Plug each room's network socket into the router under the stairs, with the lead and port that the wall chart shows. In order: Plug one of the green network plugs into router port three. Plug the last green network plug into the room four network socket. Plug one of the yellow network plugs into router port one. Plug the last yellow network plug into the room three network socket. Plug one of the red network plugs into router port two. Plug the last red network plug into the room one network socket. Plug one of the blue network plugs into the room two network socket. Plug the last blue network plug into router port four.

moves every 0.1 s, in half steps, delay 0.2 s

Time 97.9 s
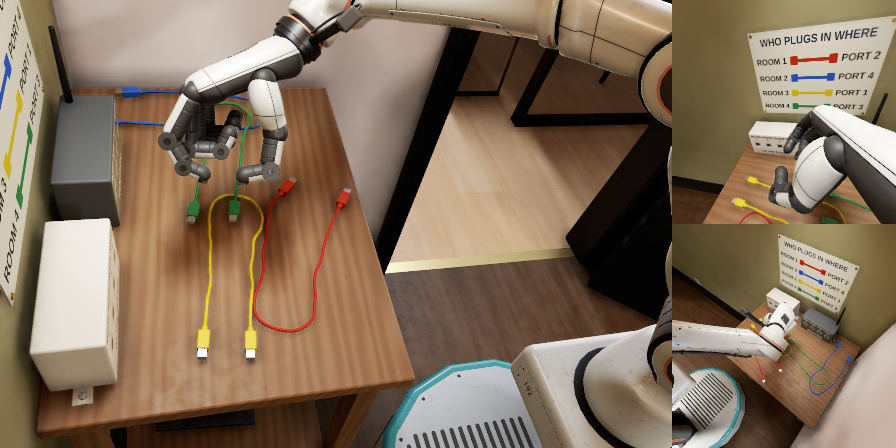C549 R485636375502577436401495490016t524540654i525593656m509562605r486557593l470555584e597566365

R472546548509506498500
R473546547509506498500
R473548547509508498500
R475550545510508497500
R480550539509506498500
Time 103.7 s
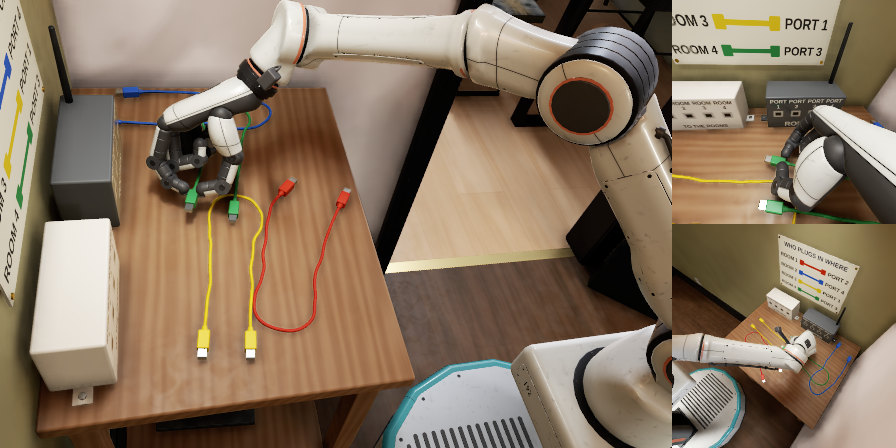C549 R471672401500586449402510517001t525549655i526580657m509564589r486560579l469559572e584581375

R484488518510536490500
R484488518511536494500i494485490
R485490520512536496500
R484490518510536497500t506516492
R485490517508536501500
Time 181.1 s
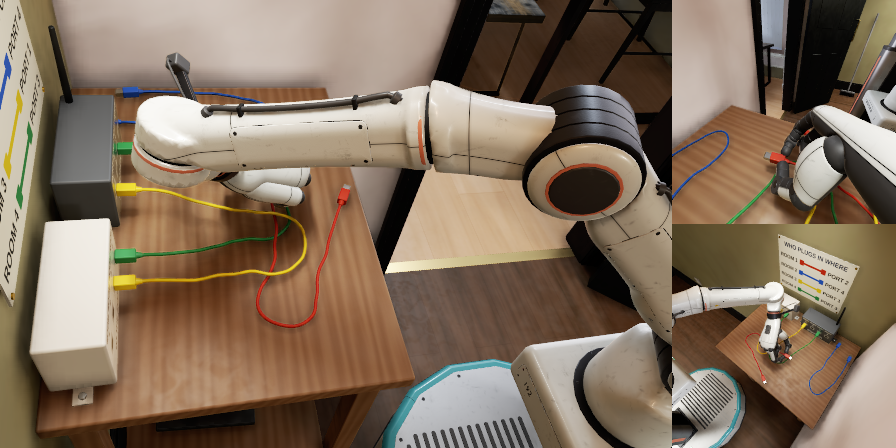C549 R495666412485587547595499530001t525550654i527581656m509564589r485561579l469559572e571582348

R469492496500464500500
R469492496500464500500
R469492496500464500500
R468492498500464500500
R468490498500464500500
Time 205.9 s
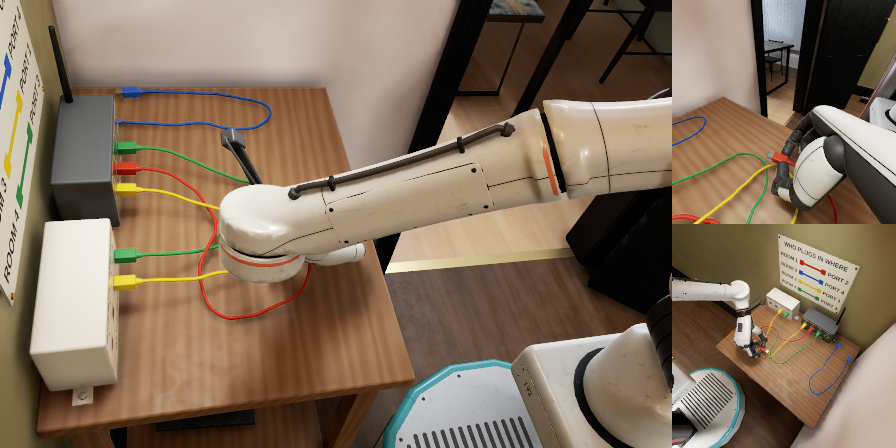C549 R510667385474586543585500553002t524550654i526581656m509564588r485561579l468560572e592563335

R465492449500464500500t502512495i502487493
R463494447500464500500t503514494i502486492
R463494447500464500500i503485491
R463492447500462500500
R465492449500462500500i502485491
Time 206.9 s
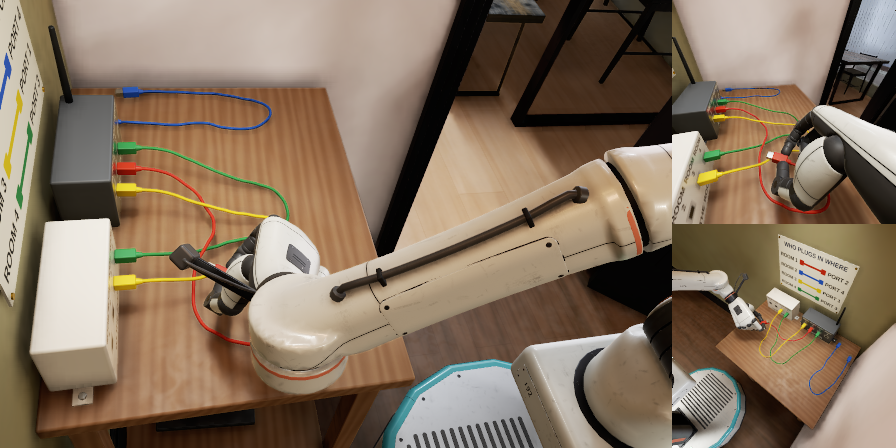C549 R489664357454587520535497594002t524550654i527581656m509564588r485561579l468560572e599559328

R462492449500462500500
R463492453500464500500
R464496457498466501500
R468506466498468501500
R474514477500470500500
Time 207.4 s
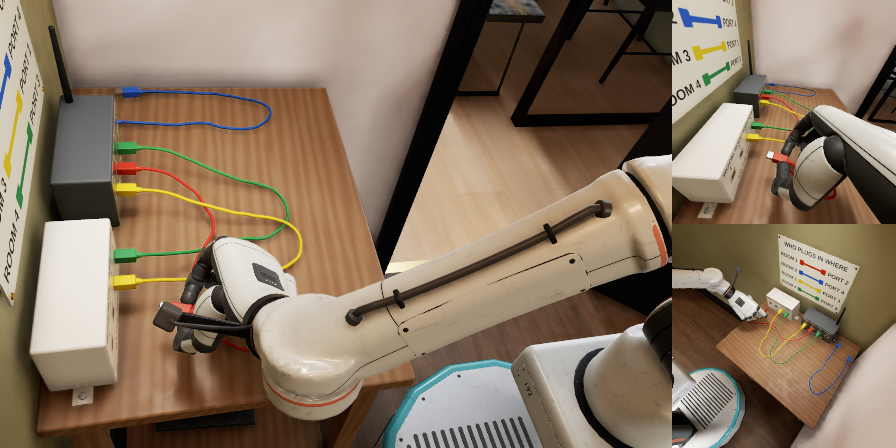C549 R477663340451587502498496600002t524550654i527581656m509564588r485561579l468560572e600559326

R479520489500474500500
R485522497498482501500
R492518499498488501500
R497512502498494501500t502516493i502484492
Rt502514494i502486493
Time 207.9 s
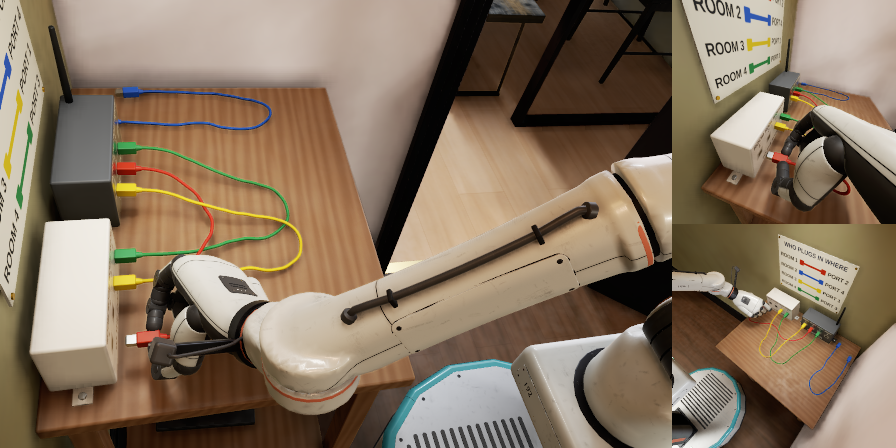C549 R470667335453588492476496597002t524550654i527581656m509564588r485561579l468560572e599559327

Rt501510496i501490495
R501496502500500500500t501507497i501492496
R501498502
hold
hold
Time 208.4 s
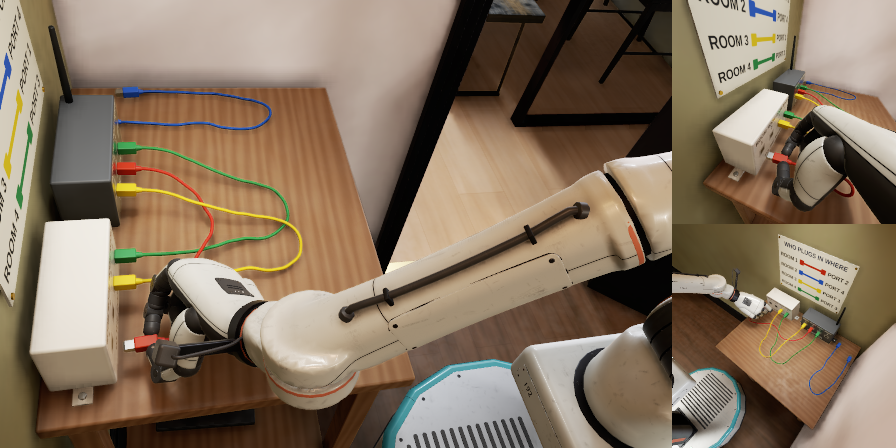C549 R470669335453588490473497596002t524550654i526581657m509564588r485561579l468560572e599560327

hold
hold
hold
R501498502
R500498503
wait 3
R500496500500500503500
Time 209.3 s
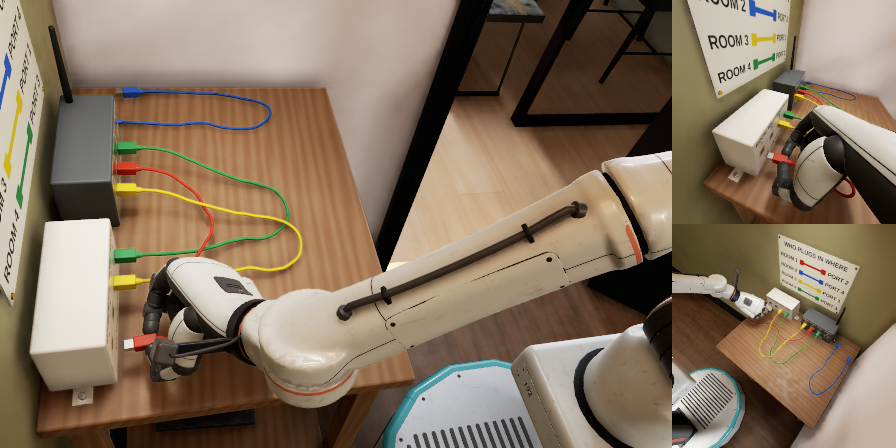C549 R469669335453588490473497596002t524550654i526581657m509564588r485561579l468560572e598560327

R497494500497502505500
R496492501492506506500
R494492502492506506500
R493494501494504505500
R493496498
R493498498
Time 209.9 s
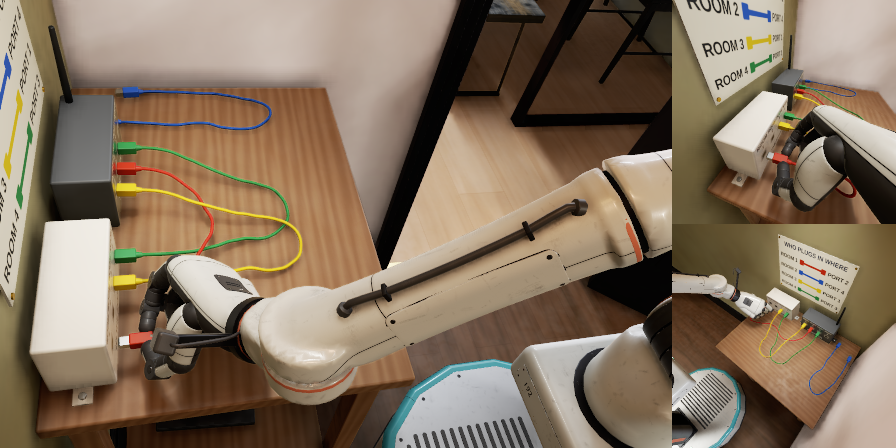C549 R468668335449585488476500597002t524550654i526581657m509564588r485561579l468560572e598560327

R492498499
R492498499
R492498499
R490498497t502508497i502491496m500500501
R489500496t503510496i502490495
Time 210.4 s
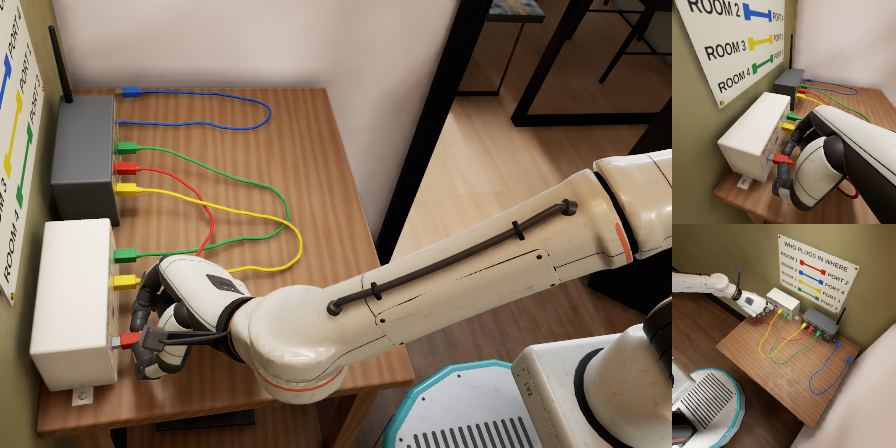C549 R465668335448585487477501597002t523550654i526581657m509564588r485561579l468560572e596561327

R491500495t503512495i502488494
R488498494t503513495i502487493
R485498494t504515494i503485492
R484498492t504516493i503483491
R487498493
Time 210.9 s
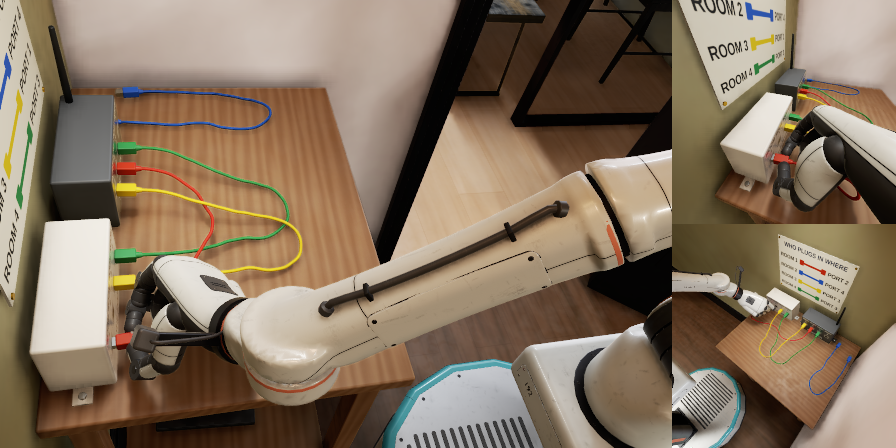C549 R464668335448585487477501597002t522550654i526581657m509564589r485561579l468560572e595561327

R488498494
hold
hold
R495498497
R500496497
R504498499
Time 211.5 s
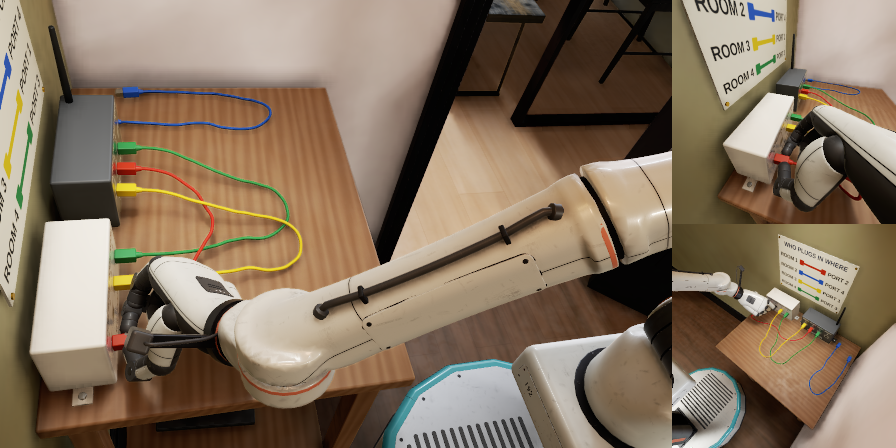C549 R463668334448584487478501597002t522550654i526581657m509564589r485561579l468560572e594562327

R507498499500500500500
R507498499
hold
hold
hold
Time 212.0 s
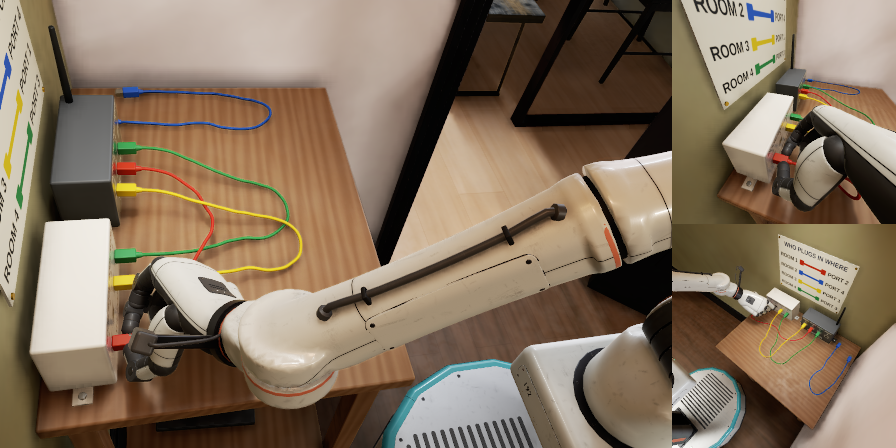C549 R463668334448584487478501597002t523550654i526581657m509564589r485561579l468560572e595561327

R502496499t503515493i503485492m500499501r500499501l501499501
R500496500t502507497i502494496m500498507r500499502l501499502
Rt501499500i500503499m500499508r500497508l502495507
Rt501496501i499506500m500497509r500497513l501497511
Rt501495501i499506500m500500509l501498509
R500498500i499504500m499502505l501500506
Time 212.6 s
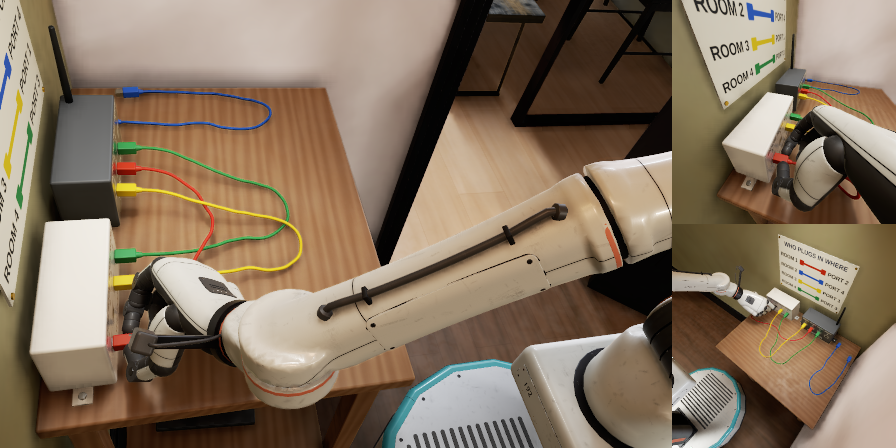C549 R464668334448584487477501597002t524549654i526583656m509563596r486559584l469556577e595561327

Ri500501500m500500503r500500502l501500503
R503498500t500501500i500499500m500500503l501500503
R504492502i500498500m500500502
R507486502500502500500m500500502
R511478507500504500500
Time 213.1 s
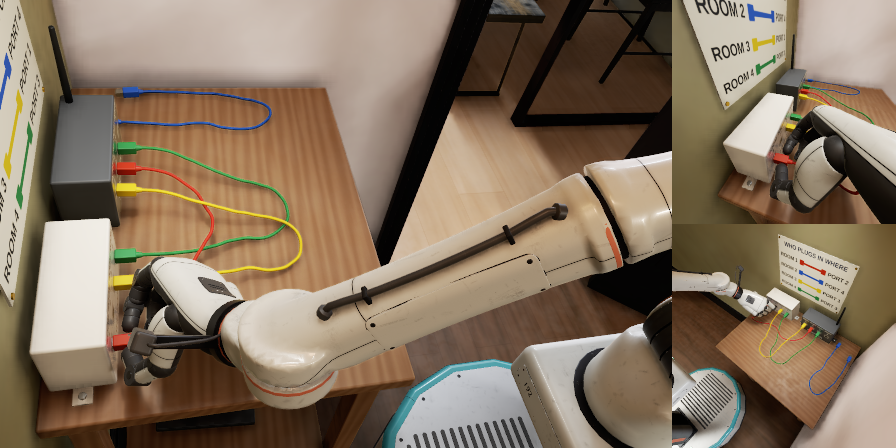C549 R463668334448584487477501597008t525546655i525588657m509562604r486557594l470555586e595561327

R512472516500506500500l501500500
R516474536500508500500l500500499
R519480556502510499500
R522492579500514497500l500500499
R523500594499516498500
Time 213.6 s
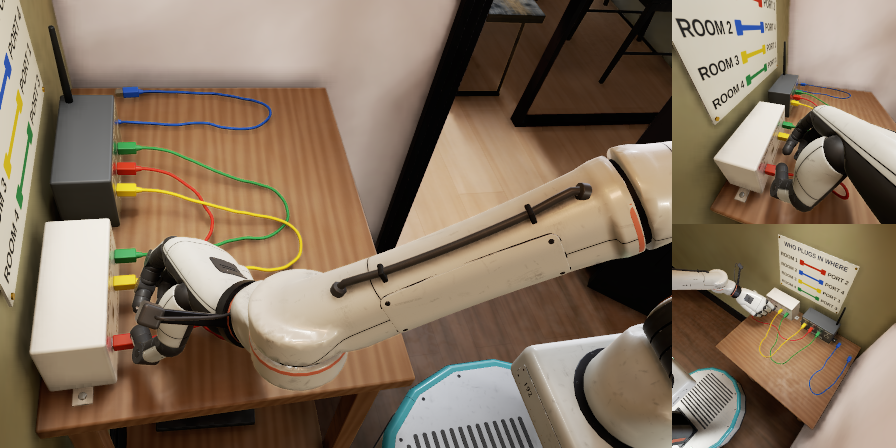C549 R467661341447585491484500599006t525547655i525587657m509562605r486557594l470556586e600559329

R524504601500518500500
R525502603502518499500
R526504604502518499500
R525506605502518499500
R525506605502518499500
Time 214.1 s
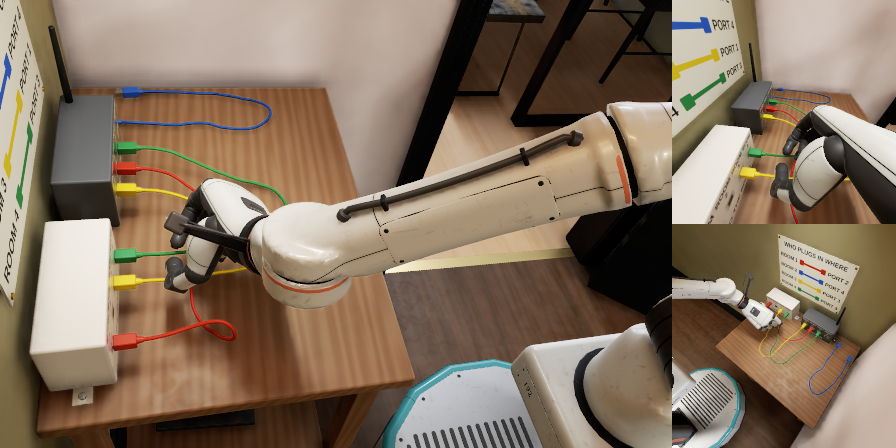C549 R473662366448585498498501600006t525547655i525587657m509562605r486557593l470555585e601558334

R523504604502518499500
R523504604502520499500
R523504604502520499500
R523504604502520499500
R525504603502518499500
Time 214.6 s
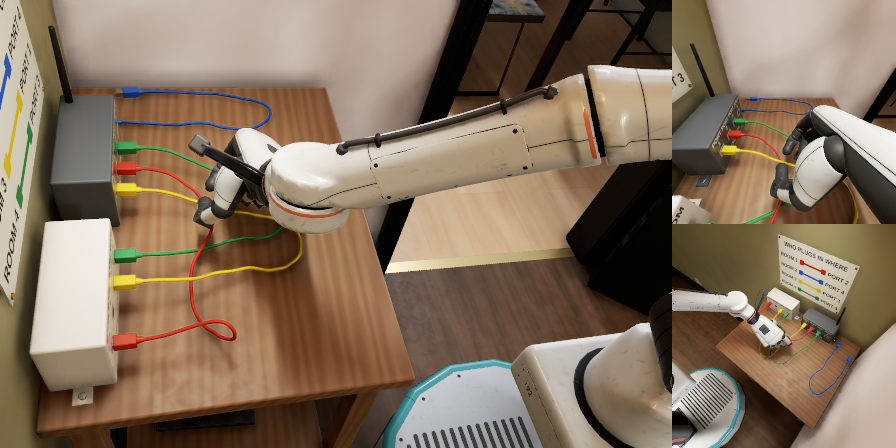C549 R480664398449586507516501599006t525547655i525587657m509562605r486557593l470555585e599559343

R525504603502518499500
R523504604503518500500
R523506604502520499500
R523504604502520499500
R522504602502518499500
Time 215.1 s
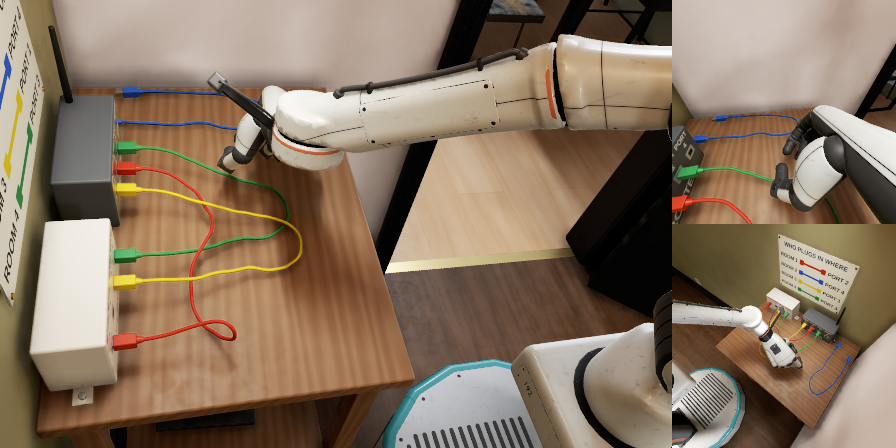C549 R486666427452587515532501595006t525547655i525587657m509562605r486557593l470555585e595563352

R523504604502518499500
R522504602501518502500
R520506596501518502500
R520514586502522499500
R515522567502524499500
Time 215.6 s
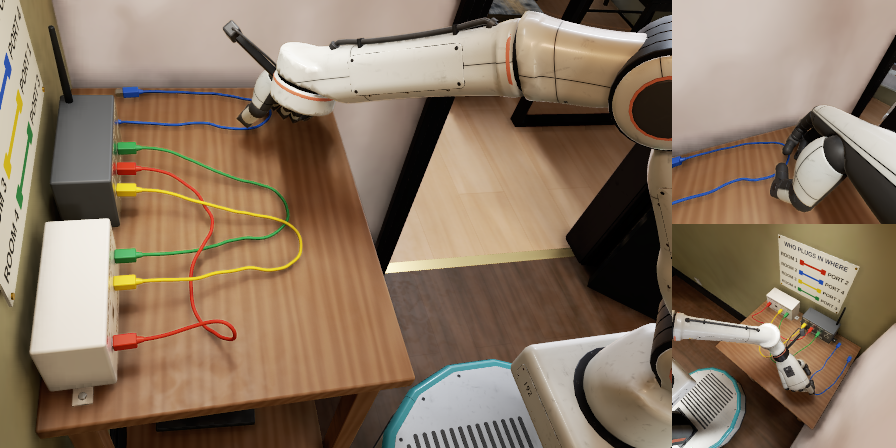C549 R492668453456587522546501589006t525547655i525587657m509562605r486557593l470555585e591568361

R509530544502522499500
R505532522502520499500
R501526507502516499500
R500516500503510500500
hold
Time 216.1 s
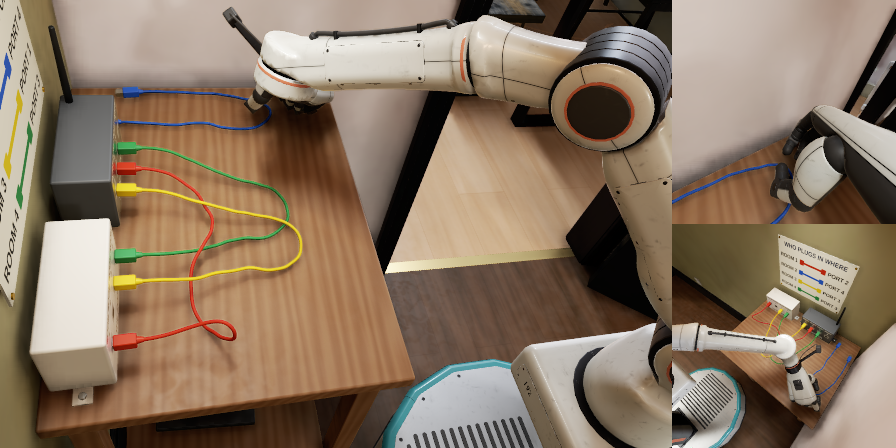C549 R495676467462588530563501578006t525547655i525587657m509562605r486557593l470555585e582580370

R502500499500502500500
hold
hold
hold
hold
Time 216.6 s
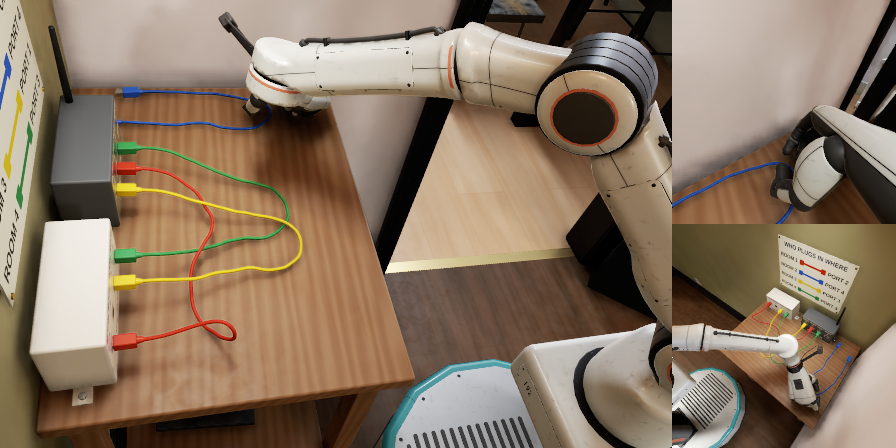C549 R495677467463588531565500576006t525547655i525587657m509562605r486557593l470555585e581581370

hold
R502496496
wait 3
R503502498
R503508498
R504510499
R504508499
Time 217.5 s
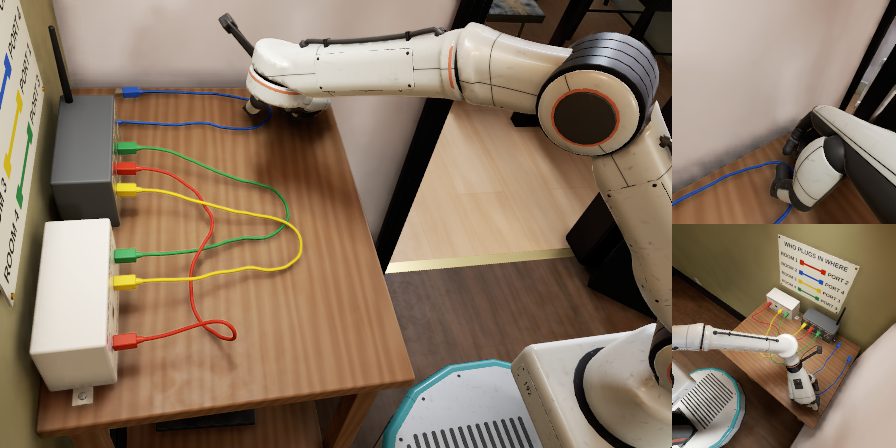C549 R495678467463588531565500576006t525547655i525587657m509562605r486557593l470555585e581581370

R503506498
R502502499
R502500499
hold
hold
Rt500505500i501495500
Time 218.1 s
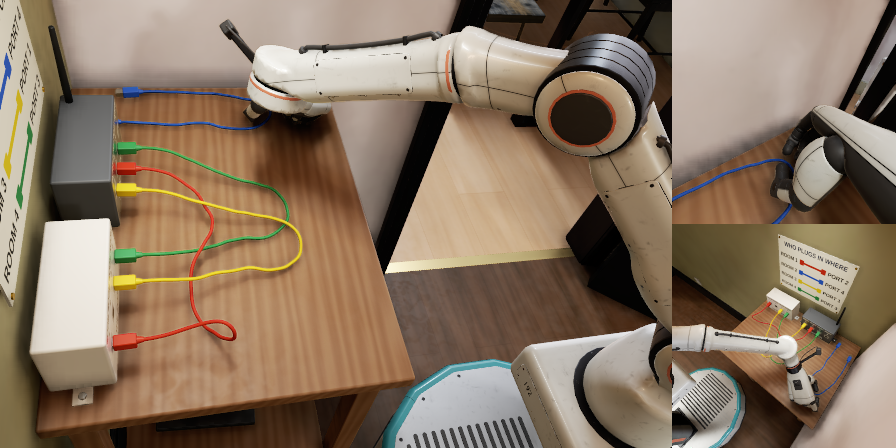C549 R495680467463588531565500576006t525547655i525587657m509562605r486557593l470555585e581581370

hold
Ri500495500
Rt499503500i500495500
Ri500495500
Rt499503500i501495500
Rt500504500i501495500
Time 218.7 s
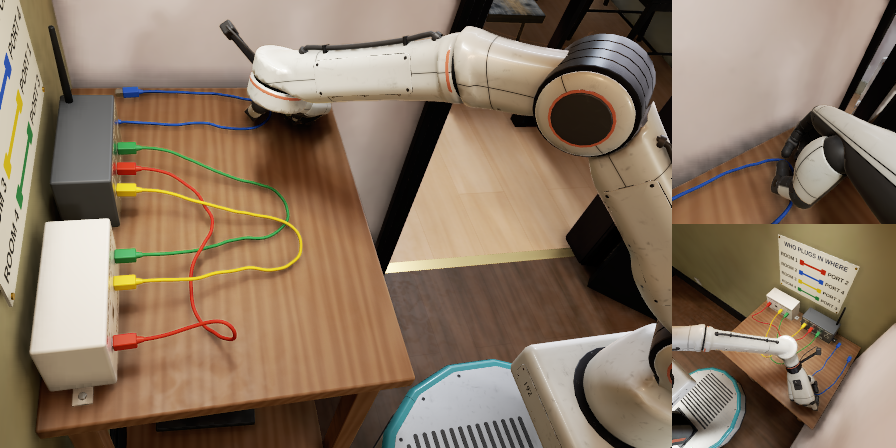C549 R495680467463588531565500576000t525552655i526580657m509562605r486557593l470555585e581581370

Ri501495500
Rt499504500i500497500
Rt499504500i500495499
Rt499504500
Rt500505499
Rt500504498i501496497l500500499
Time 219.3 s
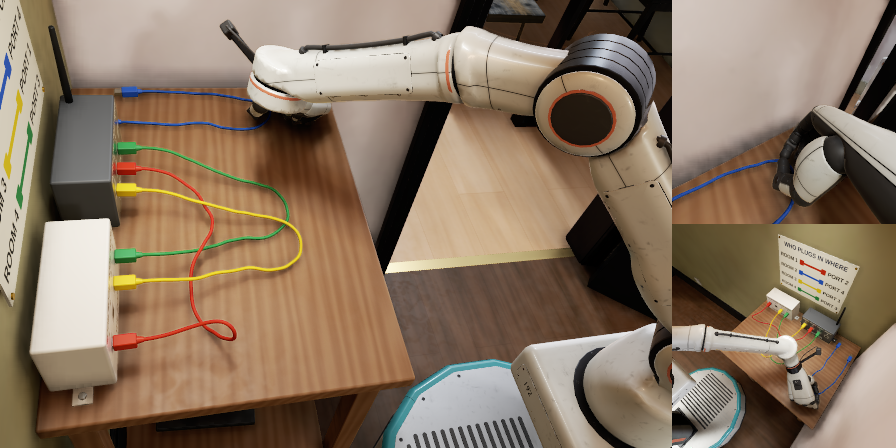C549 R495680467463588531565500576000t525556655i526575658m509562605r486557593l470555585e581581370

Rt501510494i502490493m500500496r500500497l501500496
Rt502516491i504484490m500499495r500500496
Rt502517490i504483489r500500496l501501496
Rm500500495r500500496l501501496
Rm500500495r500500496
Rr500501496l501501497
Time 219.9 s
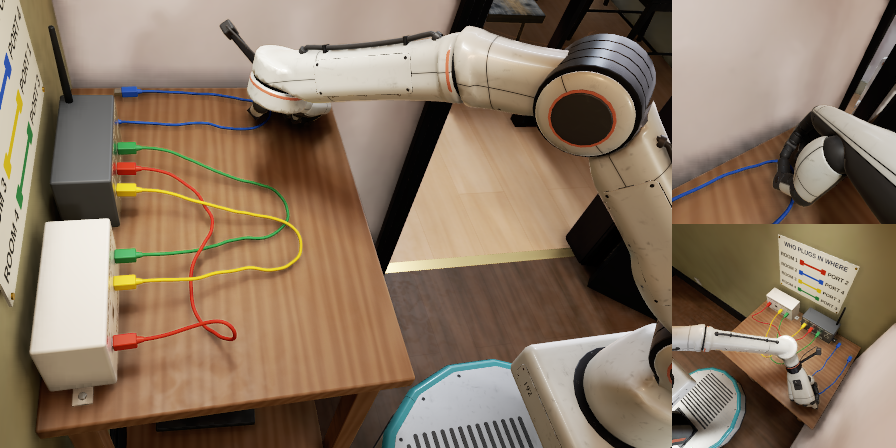C549 R495680467463588531565500576000t525557655i526574657m509561601r486557589l470556581e581581370

R503500498m500500496r500501496l500501497
R507500492m500500496r500501496l500501497
R514500486502504499500m500500496r500501496l500501497
R523500477502506499500m500501496r500501497l500501497
R526500469500508500500r499501497
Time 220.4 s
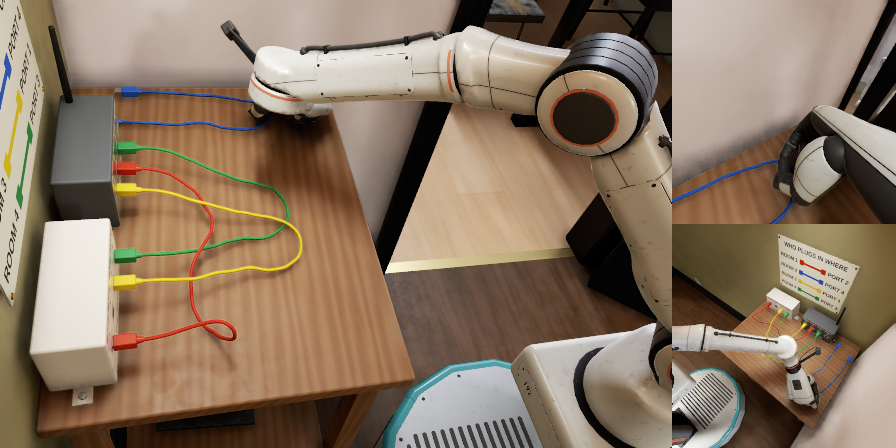C549 R497680466464588532566500575000t525557655i526574657m510561593r486558583l469558575e581580369

R533500464500510500500m500502498r499502498l500501498
R536500462499510498500
R537500463499510498500m500502499r500502499
R537500463500512500500r500502499
R534500463500510500500
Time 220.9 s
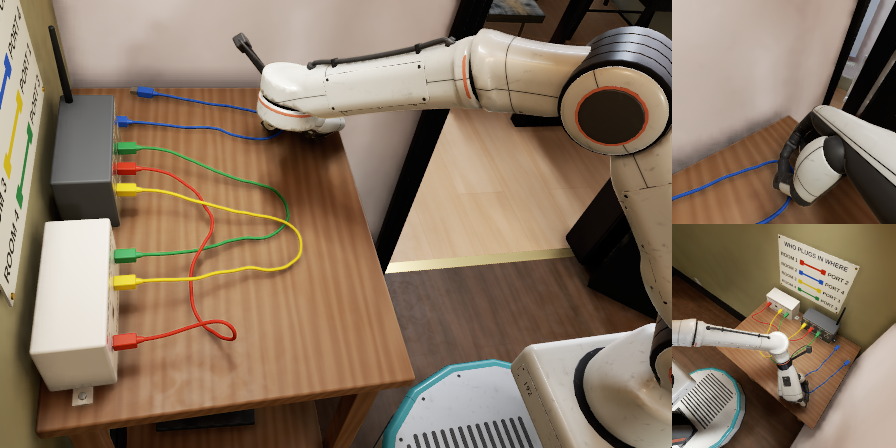C549 R505680457467588535572500569000t525557655i526574657m510564589r486560580l469559572e584575365

R536500462499510498500
R536500462499510498500
R534500463499510498500
R536500464499512498500
R536500464500512500500
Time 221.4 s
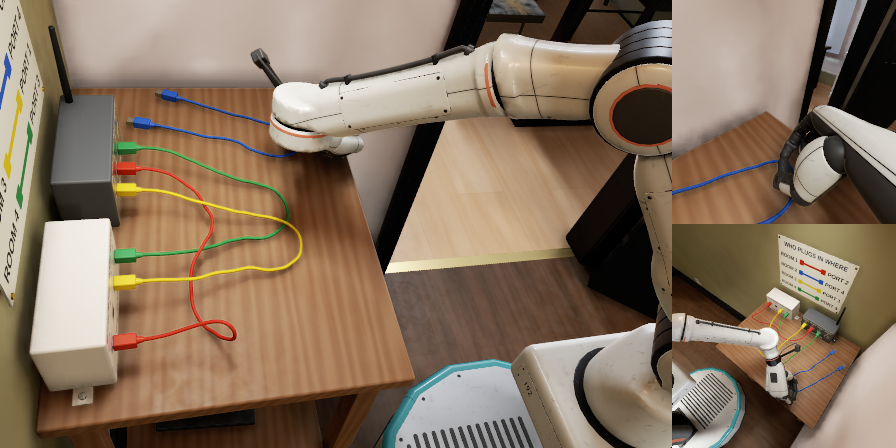C549 R513680448469587538578500563000t525557655i526574657m510564589r486561579l469559572e587571361

R534500463500510500500
R531500465499510498500
R529500469499508498500
R523500477499506498500
R516500485499506498500
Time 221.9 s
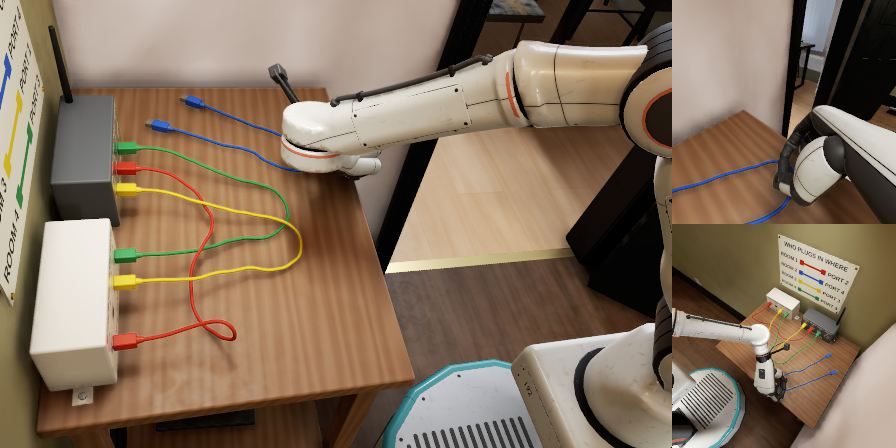C549 R523680438474587541584500555000t525557655i526574657m510564589r486561579l469559572e591566356

R508500491
R505500496
hold
hold
hold
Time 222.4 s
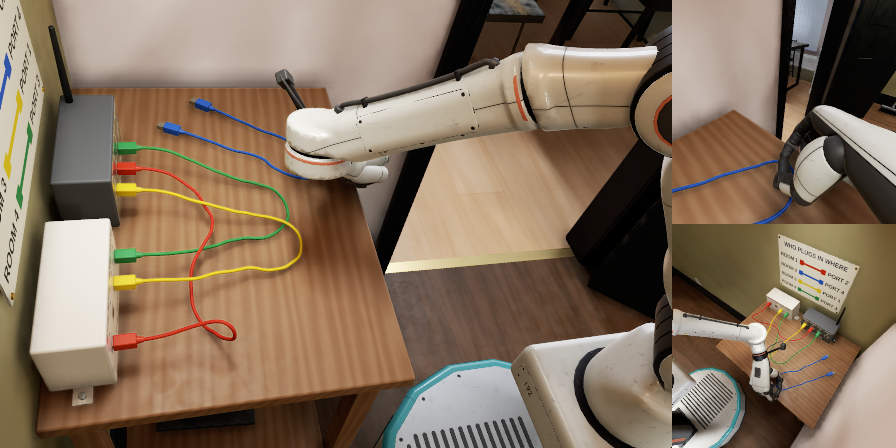C549 R525680436475588541585500552000t525557655i526574657m510564589r486561579l469559572e592566355

R500500503t502512493i503488492m499499502r500499502l501499502
R498500504t500498499i500503497m499497505r500500505l501499504
R497500505t499486501i497516499m499500511r500499508l501498507
R495496504t497482502i496519500m500499514r500497511l501497510
R497494502t498480503i497516501m500499510
R498490501t499486502i499506500m500499505l501499505
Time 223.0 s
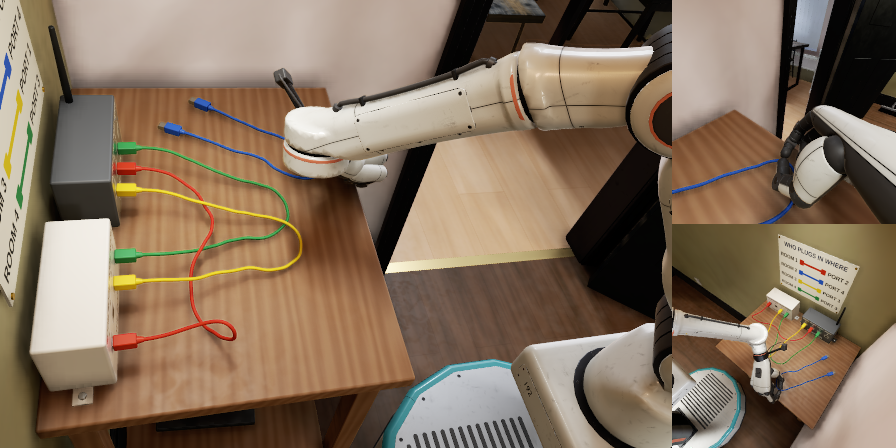C549 R524680437475588541585500552000t525551654i526583656m509563597r486560586l469557578e592566355

R500482500t499490501m500500502r500500502
R500470500t500499498r500500502
R502460499t500504498
R502456499t501506498
R502456499
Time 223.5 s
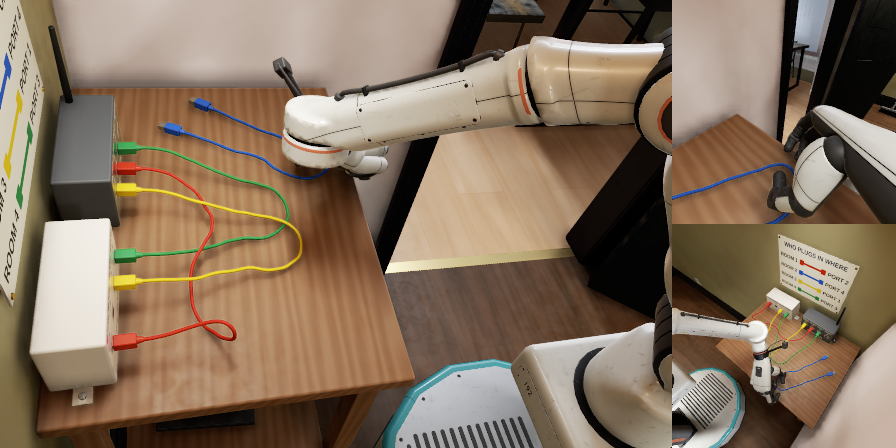C549 R524675437475588541585500553022t524534656i524594656m509562605r486558593l470556584e593565355

R502472499
Rt500501500
hold
hold
hold
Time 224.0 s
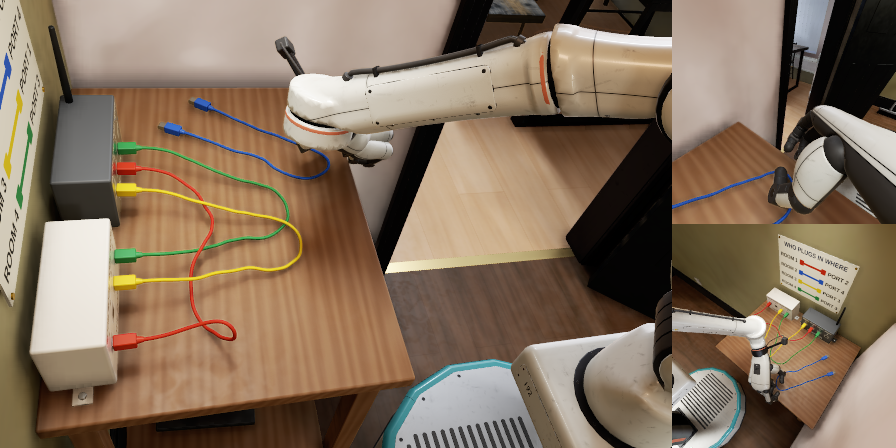C549 R524668437475588541585500552017t525539654i524594656m509562605r486557594l470556584e596563353

hold
hold
hold
R501500502
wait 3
R492496499501496502500
R477496500501492502500
R457494501501486502500
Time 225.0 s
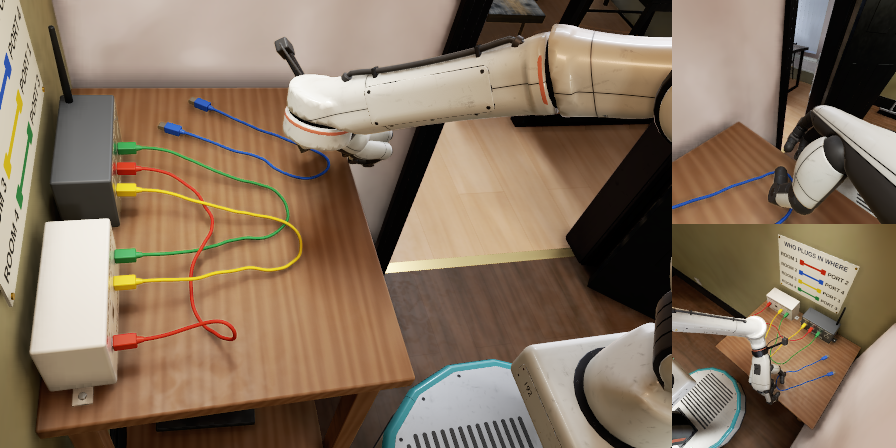C549 R523668438474588541585500553017t525540654i524594656m509562605r486557594l470556584e596563354

R438492503501480502500
R421490504501474502500
R413490505500472503500
R408490506501470504500
R408488506501468504500
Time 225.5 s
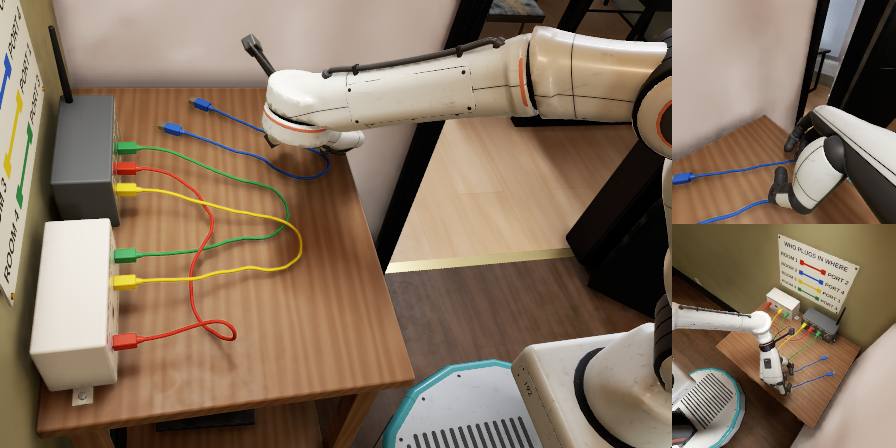C549 R507667438467587536574500567017t525540654i524594656m509562605r486557594l470556584e592565354

R405488506501468504500
R405488506501468504500
R407488505501468504500
R408488506502468506500
R417496507502470506500
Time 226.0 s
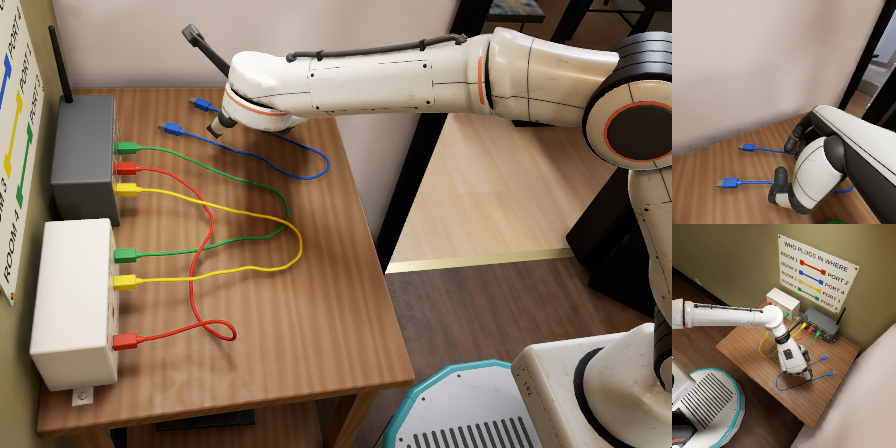C549 R477664440456587524550501587017t525540654i524594656m509562605r486557594l470556584e583573357

R428504506501472504500
R447520504499474506500
R468534505499478506500
R488542504501482504500
R498544501500486503500
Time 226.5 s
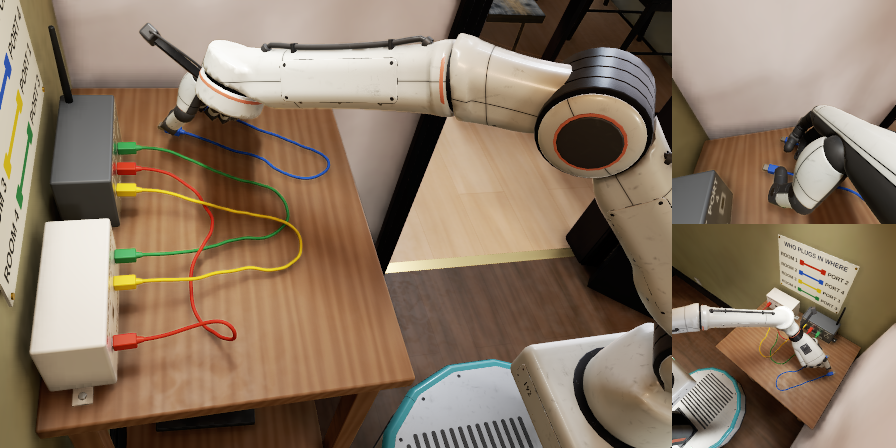C549 R460667441450586513529502596017t525540654i524594656m509562605r486557594l470556584e577580361

R503532500500490503500
R503520500500494503500
hold
R504500499
hold
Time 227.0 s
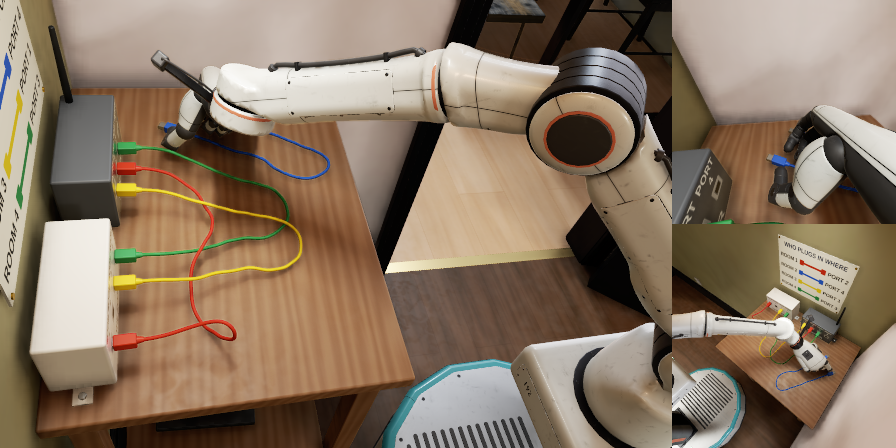C549 R459676441447585507519503598017t525540654i524594656m509562605r486557594l470556584e577581363

hold
R502498499
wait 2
R503506500t500504500i500495500
R501512502
R501512502
R502504499t500503500i501495500
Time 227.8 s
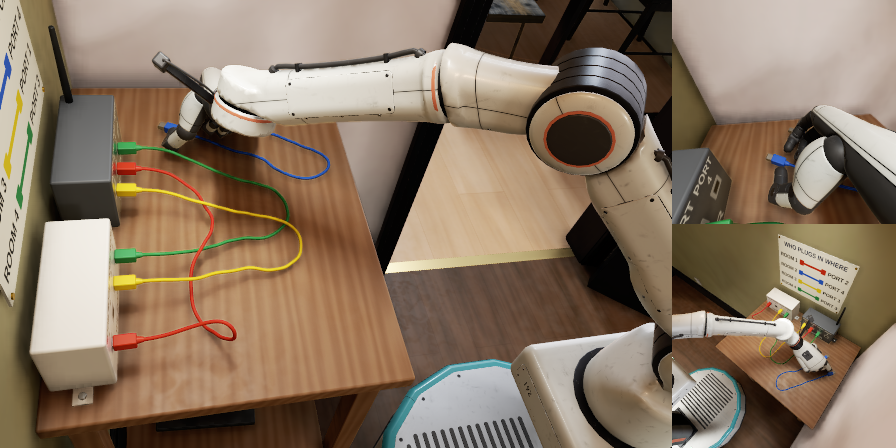C549 R459677441447585508519503598016t525540654i524593656m509562605r486557594l470556584e576582363

Ri501495500
R502498499i501495500
Rt500503500i500495500
Rt500503500i500495500
Rt500504500i500495500
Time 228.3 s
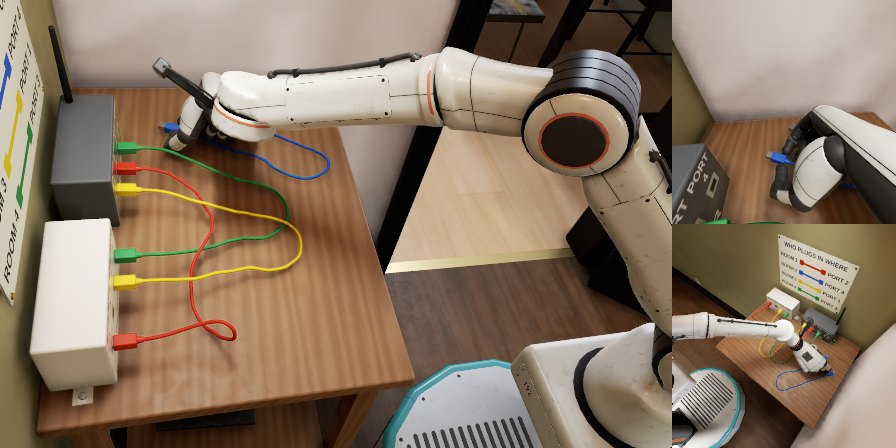C549 R459679441447585508519503598007t525545654i526585657m509562605r486557594l470556584e576583364

Rt500504500i500499500
Rt500502499i501497498m500500499r500500499
Rt501508496i502491495m500500496r500500496l500500497
Rt502513493i503485491m500499495l501500496
Rt502515493i503485492m500500495r500500496
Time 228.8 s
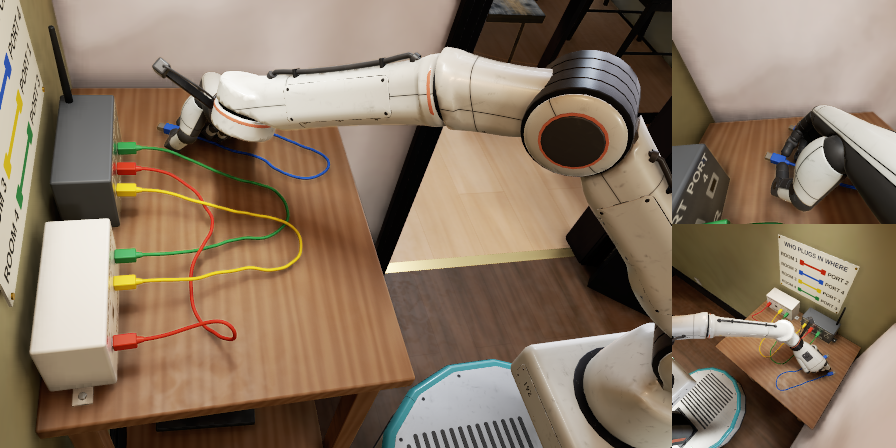C549 R459679441447585508519503598002t524548655i526582657m509562605r486557594l470556584e576583364

Rt502515494i503484492m500500495r500500496l501501496
Rm500500496r500500496
Rm500500496r500501496l501501497
Rm500500496r500501496l500501497
hold
